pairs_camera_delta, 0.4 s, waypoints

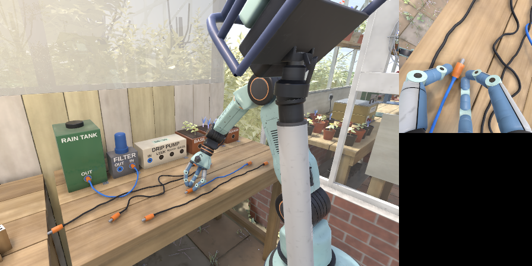R -43 223 890, -46 88 -7, -64 -28 72, 19, tips 0 -36 146, 7 4 147, -7 4 147. Base. Camera 527, 1 -95 -32

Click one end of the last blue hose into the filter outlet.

position x=+0 y=+16 z=+6 rotation rx=+0.1 ry=+0.0 rz=+0.0 grip=-1 thumb thumb_x=+0 thumb_y=+0 thumb_z=+0 index index_x=+0 index_y=+0 index_z=+0 middle middle_x=+0 middle_y=+0 middle_z=+0 | base forward=+0 left=+0 turn_left=+0.0
